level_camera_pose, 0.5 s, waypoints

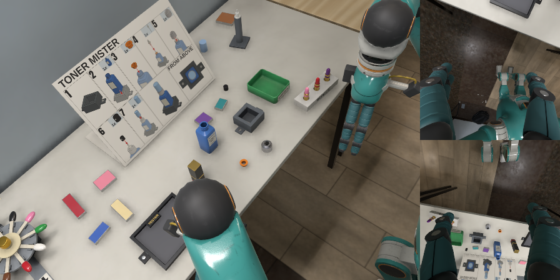R 220 618 468, 0 100 0, -43 0 -90, 126, tips 0 -75 146, 12 74 147, -12 74 147. L -62 626 183, 0 100 0, 43 0 90, 126, tips 0 75 145, 12 -74 147, -12 -74 147. Base. Camera 1665, -11 81 58, 99 14 0
R555654367500600500457500410126t500500500i500500500m500500500 L485656296500600500543500590126t500500500i500500500m500500500 B500500500

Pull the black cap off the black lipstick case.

B523508482
